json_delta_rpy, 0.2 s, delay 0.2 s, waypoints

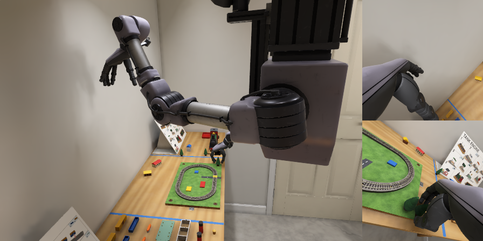R 373 -600 889, 0 0 -100, 100 -5 0, 34, tips 15 22 124, 23 71 125, 5 71 125, -11 40 66, -27 37 59. L 623 -33 1485, 0 0 -100, -100 0 0, 96, tips 15 12 123, 26 -105 124, 5 -106 125, -16 -106 122, -40 -102 103. Base. Camera 44 719 1606, 38 -87 -30, -92 -39 -5

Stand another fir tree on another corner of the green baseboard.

{"right": {"position": {"x": -0.2, "y": -0.3, "z": -1.2}, "rotation": {"roll": 0.6, "pitch": -0.2, "yaw": 0.0}, "grip": 0.24, "thumb": {"thumb_x": 0.0, "thumb_y": 6.6, "thumb_z": 0.0}, "index": {"index_x": -0.5, "index_y": -6.6, "index_z": 0.0}, "middle": {"middle_x": 0.0, "middle_y": -6.7, "middle_z": 0.0}, "ring": {"ring_x": -0.2, "ring_y": 0.0, "ring_z": 0.1}, "little": {"little_x": -0.3, "little_y": 0.0, "little_z": -0.5}}, "left": {"position": {"x": -0.1, "y": 0.0, "z": -0.5}}, "base": {"forward": 0.3, "left": -0.3, "turn_left": 0.0}}
